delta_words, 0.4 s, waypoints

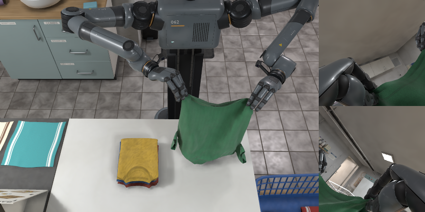R 58 833 682, 55 60 -58, 42 -80 -43, 0, tips 14 37 124, 24 50 125, 6 50 126, -13 48 121. L 304 883 673, -58 56 -59, 25 81 53, 0, tips 15 -38 124, 24 -49 124, 6 -49 125, -13 -48 121. Base. Camera 1284, -2 80 60, 100 3 0

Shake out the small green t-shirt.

R left 10 up 5 near 11 tipnear 5 cw 7 tipright 4 open 1t508540479i498476488m500486492r500501500 L left 2 up 34 near 11 tipnear 7 ccw 4 tipright 1t508460479i498523488m500512493r500500500 B500500500
